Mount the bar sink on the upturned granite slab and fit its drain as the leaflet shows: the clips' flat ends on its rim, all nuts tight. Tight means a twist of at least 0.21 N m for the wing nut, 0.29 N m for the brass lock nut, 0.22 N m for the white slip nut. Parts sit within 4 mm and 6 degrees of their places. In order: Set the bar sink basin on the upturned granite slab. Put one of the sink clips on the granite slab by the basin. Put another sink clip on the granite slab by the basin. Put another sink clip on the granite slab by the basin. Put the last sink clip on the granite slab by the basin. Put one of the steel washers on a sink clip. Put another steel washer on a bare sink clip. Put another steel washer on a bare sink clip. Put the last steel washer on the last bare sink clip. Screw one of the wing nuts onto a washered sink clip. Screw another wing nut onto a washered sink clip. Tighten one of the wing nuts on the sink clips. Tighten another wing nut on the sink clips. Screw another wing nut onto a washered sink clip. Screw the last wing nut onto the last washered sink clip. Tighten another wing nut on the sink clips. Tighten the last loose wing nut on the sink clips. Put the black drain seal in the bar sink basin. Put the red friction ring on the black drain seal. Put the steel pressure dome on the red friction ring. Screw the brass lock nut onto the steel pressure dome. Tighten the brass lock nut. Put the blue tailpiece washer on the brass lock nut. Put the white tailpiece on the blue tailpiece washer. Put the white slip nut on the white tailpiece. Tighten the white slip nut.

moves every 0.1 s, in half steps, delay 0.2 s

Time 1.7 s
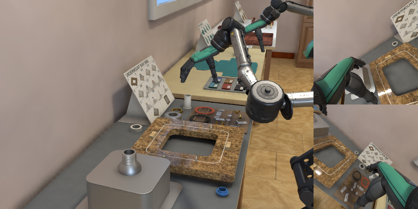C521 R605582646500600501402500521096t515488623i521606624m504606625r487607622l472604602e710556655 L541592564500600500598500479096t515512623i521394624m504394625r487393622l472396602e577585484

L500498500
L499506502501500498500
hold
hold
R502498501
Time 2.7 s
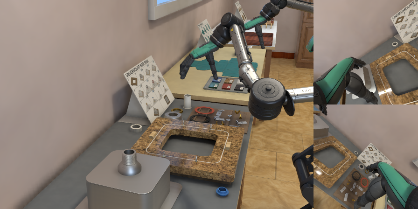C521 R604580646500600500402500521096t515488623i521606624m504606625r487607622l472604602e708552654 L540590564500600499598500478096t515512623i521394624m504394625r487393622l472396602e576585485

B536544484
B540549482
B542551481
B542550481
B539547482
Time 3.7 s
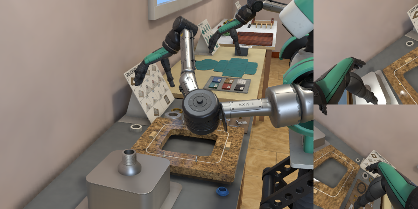C521 R571580619501600501405501531096t515488623i521606624m504606625r487607622l472604602e678552618 L499591544501600500595499468096t515512623i521394624m504394625r487393622l472396602e529585464

hold
hold
hold
hold
hold
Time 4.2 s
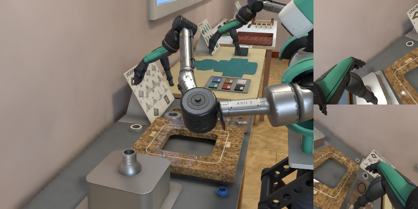C521 R573580620500600501405500532096t515488623i521606624m504606625r487607622l472604602e678552618 L500591545500600499595499468096t515512623i521394624m504394625r487393622l472396602e528585464

hold
hold
Lt503498501i500498499
Lt530479502i501490496m500493499r500498499
Lt555449491i503474485m500482496r499488496l498497498
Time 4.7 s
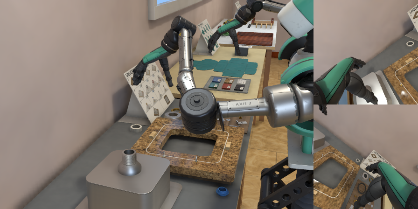C521 R572580620501600501405500531096t515488623i521606624m504606625r487607622l472604602e677552618 L499591545501600499595499468096t516512623i521394624m504394625r487393622l472396602e528585464

Lt554422471i505467477m500469489r497480491l494491493
Lt519413454i505473478m500464480r496468480l490483486
Lt488434461i503483483m500477485r496476483l490484485
Li501493492m500488490r498487488
Lt486486492i500497496m501495496r499496496
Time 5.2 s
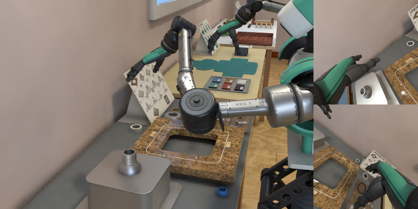C521 R572580620501600501405500531096t515488623i521606624m504606625r487607622l472604602e677552618 L499591545501600499595499468040t572411583i526360601m504353608r483360603l463382591e528585464

Lt492494497m501496497r500497496l499497496
Rt504502501i500502499 Lt495497499i500499499m500498498
Rt531521502i501510496m500507499r500502499 Lr500500499
Rt555551491i503526485m500518496r499512496l498504498 Lr500501500
Rt553578471i505533477m500531489r497520491l494509493 Li501498497r500501500l500499498
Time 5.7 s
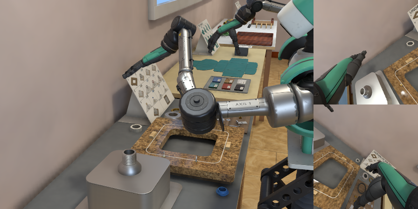C521 R572580620501600501405500531096t525493625i521607624m504608625r487607621l472604602e677552618 L499591545501600499595499468028t556396575i526359600m504347603r483358601l460378587e528585464

Rt518587455i505527478m500536480r496532480l490515487 Li500499498r499497495l499498497
Rt488566461i503517483m501523485r496524483l491515485 Li500498497
Ri501507492m501511490r498513488 Li500499499l499498497
Rt486514491i500503496m500505495r499505494l497506493 Li500499499
Rt492506497i500502497m500505496 Li500499499
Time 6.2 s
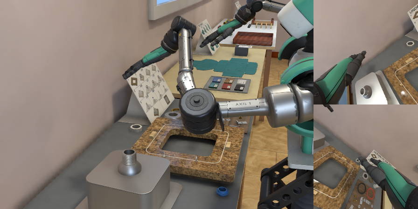C521 R572580620501600501405500531032t564598578i527642600m505649606r483642601l462619590e677552618 L499591545501600499595499468028t556396575i526359601m504347602r482358602l460378587e528585464

R491504496 L494504493i500498497r500497496
R473510487l499502497 L480514481i500499498
R450520475 L461528467
R427530466t501500500 L446542452i500499499
R421532462 L444544447i500499499
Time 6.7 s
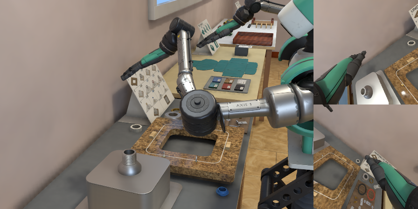C521 R567582618501600501405500531029t556604574i526641601m504654602r482645598l461620588e672553622 L496593542500600499595499468028t556396575i526360601m504347602r483358601l460379587e528587460

R435528469500500500500t499500500 L454536453499498497500
R453520479t497501500e383640545 L467526465499496497500i501498498
R460518482t496501500e387628524 L473522470499494497500i501497496
R458516477t499501500e400588507 L474524468500494496500
R441526465 L467528459498480484500i500499499
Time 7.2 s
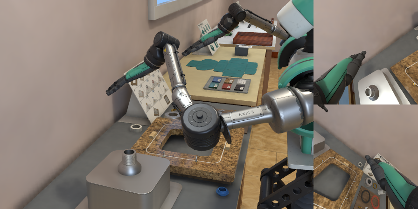C521 R552589611500600500405500532028t555604574i526641600m505654602r482645598l461620589e645579635 L485602531502600499595497470029t556396575i527358599m504347602r483358601l460379587e529591451

R420532453 L460534449495462470500i500500499
R405540442500502496500 L458536449495450459500i500499499
R404542440499508493500 L463534453496448455500i500499498
R409542437491524484500e370518454 L469530455501448455500
R415540438485540472500e370486448 L476528454505448457500i500498497
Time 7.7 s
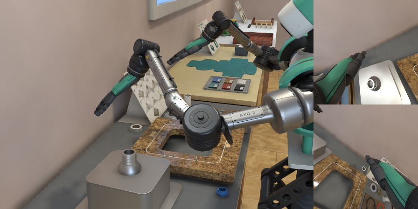C521 R533597599503600499406503534028t555604574i526641600m505654602r482645598l461620589e616593630 L477610520529596501596471501029t556396575i527357598m504347602r483358601l460379587e529591454

R422536436480552464500e381460448 L478528448508446458500i500497497
R428534439478556463500e399448446 L480530447513446458500e499486493
R434536439472556467500e416450447 L481532445518448460500e499490480
R437536438469556470500e430456448 L484530444521448463500i500499498e502502475
R442536436466558473500e443464449 L488534444525448465500i500500499e506520470
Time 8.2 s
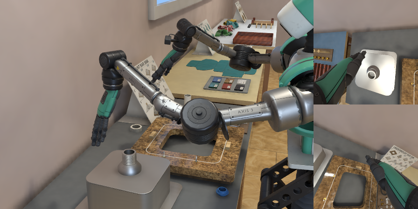C521 R514606583526593476433536565028t555604574i526641600m505654602r482645598l461620589e588585617 L472617509556578529569437535030t556396575i527356597m504347602r483358601l460379587e528588455

R446536435462558476500e452470453 L491536442529446466500i500501500
R448536432460558482500e465488458 L493534443532446468500
R451538429458556485500e473510461 L495534442533448470500
R457540425457556489500e480532468 L498534447533452477500
R460540423455558493500 L497532454531458482500
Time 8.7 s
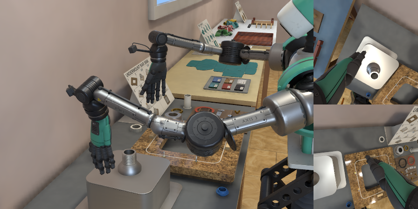C521 R501615564521573435478568570028t555604574i526641600m505654602r482645598l461620589e576580604 L470625497552548571529412539029t556396575i527357596m504347602r483358601l460378587e531596444

R463542420456558497500 L499526465525468486500
R466542419454556501500 L500518474518476492500
R470542423459552505500 L501510487510486496500
R474540431462548508500 L502504494
R480532447473536508500
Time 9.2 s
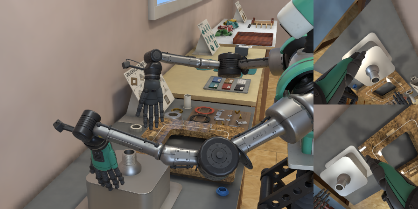C521 R490625543485543411508590542028t555604574i526641600m505654602r482645598l461620589e576594601 L469630489534528590510404526029t556396575i527357596m504347602r483358601l460378587e538605435

R487528462480526507500
R493516480490514504500
hold
hold
hold
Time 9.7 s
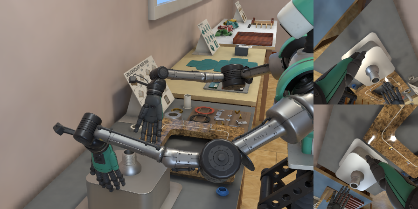C521 R486630535465528410511596526028t555604574i526641600m505654602r482645598l461620589e579603600 L469630489534528590510404526029t556396575i527357596m504347602r483358601l460378587e538605435

R497512492501500503500 L497512497500502500500
R491524484 L496524494
R492538482 L499538497
R494542487 L502544505
R495540485 L507540514
R493528480 L509528521
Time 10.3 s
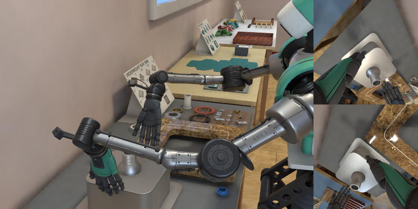C521 R485636532465528410509596526028t555604574i526641600m505654602r482645598l461620589e579605597 L468635488535527590510404526029t556396575i527357596m504347602r483358601l460378587e538607436

R489514470 L513514531
R487506462 L514504536
R488500465 L514500534
R489498468m500500499 L514500534i500499500
R490500470i501499500m500499501 L511502532i500500501r499501501
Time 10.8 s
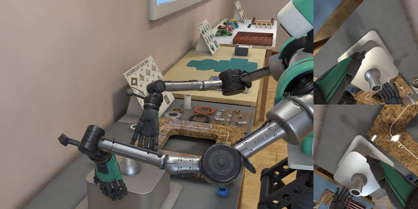C521 R482641527465529411510596527031t555604574i526644596m504656599r482646596l461620588e576605592 L471640494535529589511404527031t556396575i527356595m504345599r483355597l460378587e539610437

R490500470i501496504m500498503 L510504530r499504504l500499498
Ri502496504m500496505l500502498 Li500505506r499505505
Ri502496504m500493508r500496505l500501498 Li500506507r499505505
Ri502495505m501492508l500501498 Li500506508m500506507r498506505
Ri502495505m501493507r501495506l500501498 Li500506507m500507508r498506506l500500498
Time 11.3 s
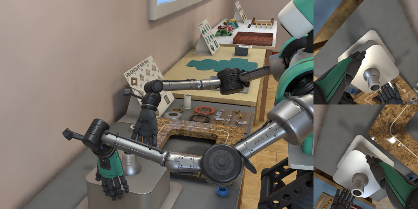C521 R481641525466534412512594531033t555604574i526646593m504658596r482648593l460623585e574604589 L471640496535534588513406531034t556396575i527353592m504342596r483352593l460377586e539610437

Ri503495503m501492509r501494507l500500499 Li499507509m500507509r498506504l500500498
Ri503495504m501490511l500499500 Li499508509m500510512r498504503l500500498
Ri503496502m501489512r501494508l500499501 Li499509510m500510512r499504504l500500497
R496494479i503497502m500489513r500493508l500499502 L508498523i500509510r499505505l500499497
R496490479i502496503m500488514r500492510 L510494523i500510510m500510512r499506506l500500498
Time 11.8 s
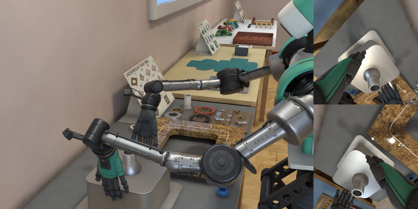C521 R481642524466534412512594532033t555604574i527646592m504657596r482648593l460624583e574604589 L471641496534534588512406532033t556396575i527354594m504343597r482353593l460377586e540610437

R496484479i501496505 L510488523i500508508m500511512r500506506l500500499
R497476480i501495506r501491511 L510480523i500511510m500512513r500506507l500502503
R497464480i500495506m501487515r501491510l500498502 L510468523i500508507m499513513r500506507l500501503
R498448478i500495507m501486516r501490511 L510454523i499510508m499513514r500506508l500501503
R499434476i499494508m501485517r500489512l500499502 L511440522i500508507l500499500
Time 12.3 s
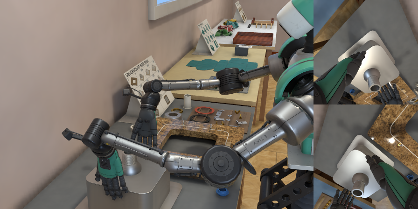C521 R481641525466534412513594532033t555604574i528646591m504658596r482649592l460624584e574603590 L471640496534533588511406531032t556396575i527354594m505343598r482354594l460378585e540610437

R500426474m500486516r500488513 L511430522i500509509m499514515
R500420474i499494508m500485516r500487514l500501500 L511424522i500509510
R499418476i499493508m500485517r500486514 L511422522m500516516r501507509l500499498
R499420476487498506500i498493509m500484517r500486515l500501499 L511426522i500510511m500516517e489476500
R500426474i498494508m500483517r500485515 L511432522i500510512m499518518e489472496
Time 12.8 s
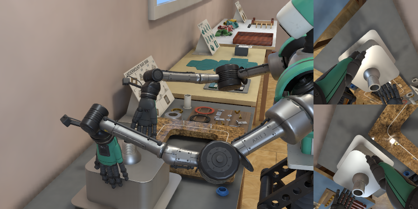C521 R481628525466534412512594532033t555604574i528646593m505658597r482648593l460622586e572598591 L471626496534533588511406531033t556396575i527354593m504343597r481353593l460377585e537606437

R500438472i498494508m500483517l500502497 L511444522i500511512m499519518r502510511l500499499e491476494
R500454472i498492509m500483517r501484515 L513458522m499519519r502511512e493486497
R500466474i498491510m501481518 L510472523i500510511m499520519r502511512e496494499
Ri498491511m501480519r501484515l500501499 Li499510511m499520519l500498498
R499482471i498491510m501480519 L511488526m499521519r502511512
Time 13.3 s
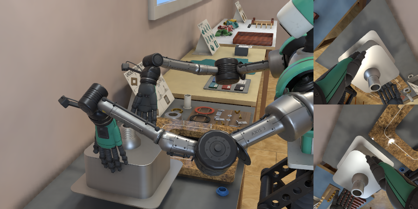C521 R481616525467535412512594533032t555604574i527645595m504656599r482646595l460622586e571593591 L471615496534534588511406532032t556396575i527355594m504344599r482354595l460377585e535599434

Rm501480518r502484515 Li499511512m499522519
Ri498489511m501479518l500502498 Li499512512m500522520
Ri498490509 Lm500522519r502511511
Ri497491509 Lm500522519r502511511
Ri497493507m501480517 Li499512512r502511511
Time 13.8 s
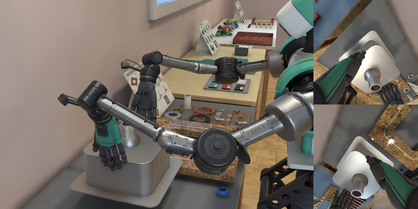C521 R481616526467536413512593533029t555604574i527643598m504654601r482644598l460624585e571593591 L471615495534535587511406533031t556396575i527356596m504345600r482354597l460376585e535598434

Lm499522519
Rr502486513 Lr502510510
R500482468i497493507 Lm499523520
R501482470 L516488530
R505482476r502486513 L518488535r502509509
R512484487m502480517r502487513 L525488545
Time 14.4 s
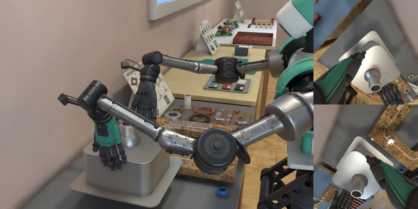C521 R481616526467536413512593534029t555604574i527643598m504653602r482644598l460624585e571593591 L471615495534535587512406533030t556396575i527356597m504346601r482355598l460376585e535598434

R519484497i497493506 L531488556r502509508
R527484509 L541490568
R535484520i497494506m501480518r502486513 L550490580
R543484532r502485513e543522554 L558488592
R551484544i497494507m501480518 L567488602r502510509
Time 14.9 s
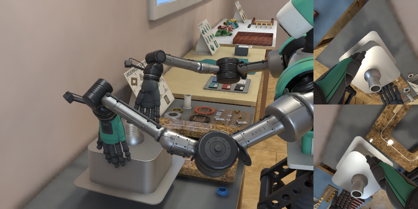C521 R485616532467536413512593533029t555604574i527643597m504653601r482645598l460624585e575596599 L475615501534535587512406533030t556396575i527357597m504346601r482356598l460376585e536602434

R556482555484498509500i497493508r502486512 L574488612517500494500m499523520
R562484561i497493507 L580490618i498511510r502510510
R564486565 L583488622r502511510
R566488565m502479519 L584488622
R564486565 L584490622r502510510
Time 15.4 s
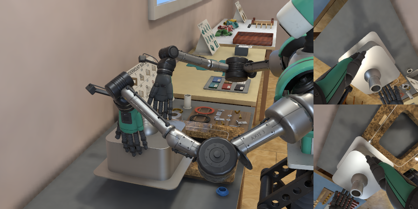C521 R499615552467536413512593534030t555604574i527643597m504654601r482645597l460624585e591598615 L489615521533535587512406533029t556396575i527357597m504346602r482356598l460376585e538608439

R564486567i497493508 L584490622519500495500m500523519r502510510
R564486567482496508500m501479519 L584490622
R564488567r501486513e586492539 L584488622m500523518r502509510
R563488564m501479519 L585486620
R562488561484498507500i497493508 L584486618517498496500i498510509r502508509
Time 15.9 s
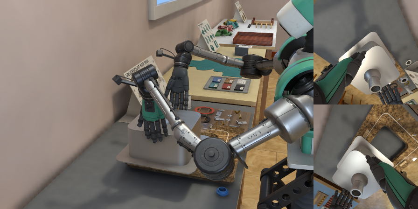C521 R516615575468535412512594533031t555604574i527644596m504655600r482645597l460624585e611597627 L505615545533535588512406533029t556396575i527358598m504347602r482356598l460376585e538612451

R557488555i498492508 L580488612i498509509r502508508
R552488549 L574488605m499523519
R543490539m502478519r502486514 L568486594519500495500
R536490529i498492508 L559486584i499509509e512510546
R529488520484498509500i498491509 L553488573
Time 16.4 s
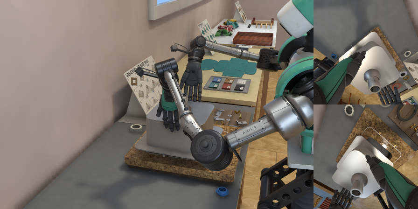C521 R531615597468536412512593534031t555604574i526644596m504655600r482645597l460624585e629591633 L520615566532536588512407534029t556396575i527357597m504346601r482355597l460376585e539613465

R522490511m502477519r502487513 L546488564
R514490502m502477519r502487513 L540486555
R510490491r502486513 L533486546
R502490484i499492508m502477519r502487512 L528486537m499524520
R497490475r502484514
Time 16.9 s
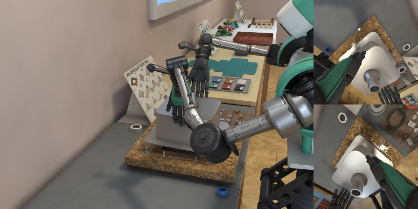C521 R539615607468536412511593534030t555604574i526644596m504654601r482645598l460624585e636587634 L528615577532536588512407534030t556396575i527357597m504346601r482354597l460376585e539612472

R493490469482498508500i499492508r502486512 Lm499524521
Rr502488511
R491490468 L516486524m499525521
Lm499524521
R489496474480496507500r501489510 L519488527517496496500r501510509
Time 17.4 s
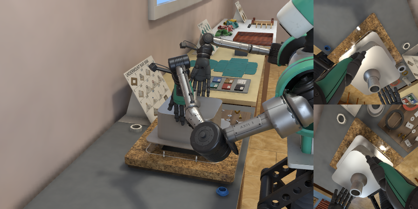C521 R540615609469536412511593534029t555604574i527643597m505653602r483644599l460624585e637587634 L529615578532536588512407534030t556396575i527356596m504346601r483354597l460376585e539612472

R486504477477490508500m501477519 L521492528514490497500
R486514475 L519502527m499526521r501511510
R490520472 L518514525515496495500
R494522467482498508500r501490510 L516520524
R494522467 L517516522r502511511
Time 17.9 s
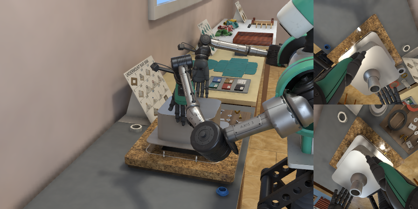C521 R539618610472534410510594532029t555604574i527643597m505654601r483644598l460624585e635589634 L529617579527538588512407536030t556396575i527357597m504346601r482355597l460376585e540613473

R494510467r501490509 L517506522
hold
Ri498492509
R494490467m501476520
L514486523519500495500m500525520
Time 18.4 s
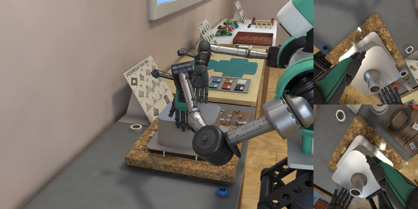C521 R539623610473533410509594532030t555604574i527643597m505654601r483644598l460624585e635590633 L529622579527538588512408537029t556396575i527357597m504346602r482355597l460376585e541614472

R494492467i498493508 L514488523r502511511
R494494467 L514490523
R492496467i498493507 L514494523i499508509
R494500467i498491509m501475521r500489511 L514498523r502510510
R494504467i498492509 L514500523i499508508
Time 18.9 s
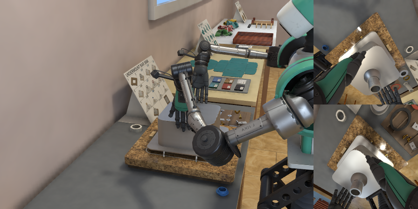C521 R539623610473534410509594532030t555604574i527644596m504654601r483644597l460624585e635590633 L529623579527538588511408536029t556396575i527357597m504347602r482355598l460376585e541615472

R494506467i498492508 L514502523
R491504468i498491509r501490510 L514502523i498510510m500524519
R493504469i499491509m502474522 L514500523i498507507
R494504467i499492507 L516498524
R494504467i499492507 L516498524i499508508
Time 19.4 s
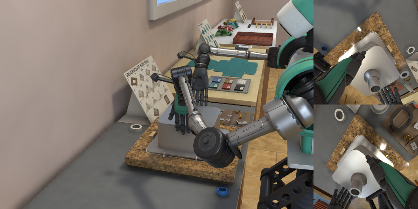C521 R539627610472534410509594532029t555604574i526643598m504654602r482644599l460624585e635591633 L529626579527538588511408536030t556396575i527357597m504346602r483355597l460376585e542616471

R493502469i499493506r501492508 L515498521i499508507r501511511
R495502474i499494505r501493507 L511498515
R497500481i499495503 L509496510m499524519r501510510
R499498491i499496502m501477518 L506492502m499524519
R502492501481500505500i499497500m501477517 L505486493517500494500i498504504
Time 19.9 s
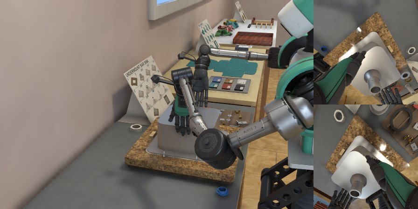C521 R540628611472534410509594533027t555604574i527640601m505651605r483641602l460624585e636591633 L529627578527538588512408536027t556396575i527359599m505349604r483357600l460376585e542617470

R504484510i499500499m501480515 L500478483i498502503m498521516
R508470518i500503497m501483513 L498466478i499500501r500503503
R511456522i501505496m500485511r500503497 L496454473i501496496m499518513r499500500e491494475
R510444523492500503500i501504497m500489507r499506494 L495442474i502494494m499513509r499496496
R507434520m499496502r499507493 L494432478m500506504r499494494
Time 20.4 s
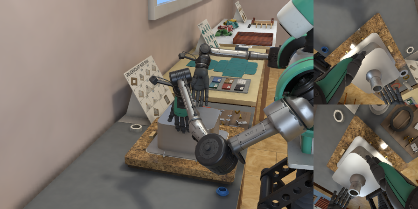C521 R541625615472528408507596527022t555604574i526640599m506641614r483636606l460624585e637590634 L528623573528533590511406531020t556396575i525362603m504360614r484364607l460376585e542617464

R505440515m499508494r499505494 L493442484m500488492r499493493
R504466506m499518486 L497466492m501483487r500495494
Rm500516486 Lm501484487
Rm500510491 Lm501491491
Rm500504495 Lm500493493
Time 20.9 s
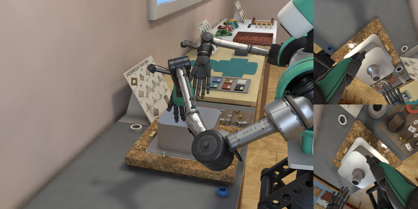C521 R542613618471526408507597525026t555604574i527643597m504647609r482644597l460624585e636588634 L527611569528531591510405529025t556396575i527357597m504356611r483356598l460376585e539614464

Lm500496495
hold
R500498500 Lm500499499
R498498499 L498498499
hold
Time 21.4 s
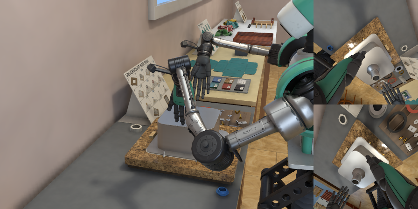C521 R542613618471525408506597525029t555604574i527643597m504653602r482645597l460624585e636588634 L527611569528530591510405529029t556396575i527357597m504347602r483355597l460376585e539614464

hold
hold
L502484501
L502466501
L502444501
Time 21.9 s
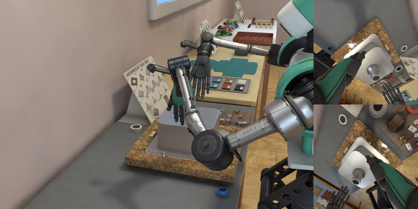C521 R542613618471525408506597525029t555604574i527643597m504653602r482645597l460624585e636588634 L527610569528530591509405529030t556396575i527357597m504347602r483355597l460376585e539614464

L500434500
L502430501e478454511
L502436501e475448503
L500450500e480458501
L503468499e490476504
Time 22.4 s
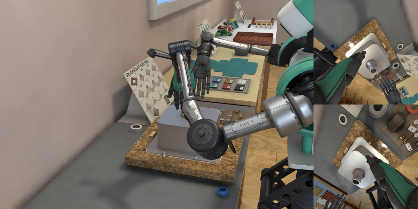C521 R542613618471525408506597525029t555604574i527643597m504653602r482645597l460624585e636588634 L527595569528531591510405529030t556396575i527357597m504347602r483355597l460376585e534604467

L502482501
hold
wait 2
B500499500
B500495500
B500489500
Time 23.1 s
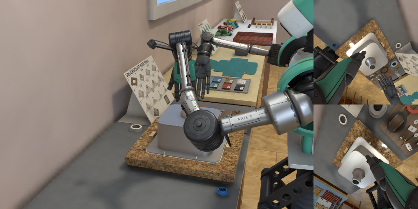C521 R542613618471525408506597525029t555604574i527643597m504653602r482645597l460624585e636588634 L528591570528531591510405529030t556396575i527357597m504347602r483355597l460376585e533601468

B501482500
B501475500
B500468500
B500463500
B500458500
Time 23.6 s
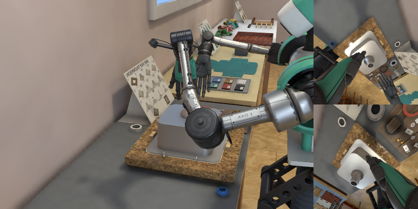C521 R544613626471526408507597525029t555604574i527643597m504653602r482645597l460624585e639588643 L530591577528530591510405529030t556396575i527357597m504347602r483355597l460376585e536601477

B501453500
B500449500
B501445500
B500442500
B501439500
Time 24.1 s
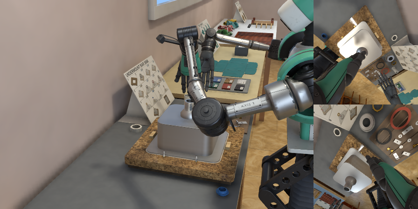C521 R551613647471526408507597525029t555604574i527643597m504653602r482645597l460624585e646588666 L537591599528530591510405529030t556396575i527357597m504347602r483355597l460376585e543601500

B500438500
B501436500
B500436500
B501437500
B500438500
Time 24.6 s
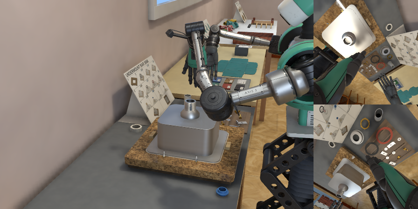C521 R561613677471525408506597525029t555604574i527643597m504653602r482645597l460624585e656588696 L546591628528530591510405529030t556396575i527357597m504347602r483355597l460376585e553601529

B501439500
B500442500
B501446500
B500449500
B501453500
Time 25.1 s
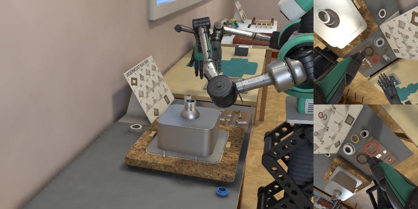C521 R570613706471525408506597524029t555604574i527643597m504653602r482645597l460624585e665588724 L556591657528531591510405529030t556396575i527357597m504347602r483355597l460376585e562601557

B500458500
B500464500
B500469500
B501475500
B500481500
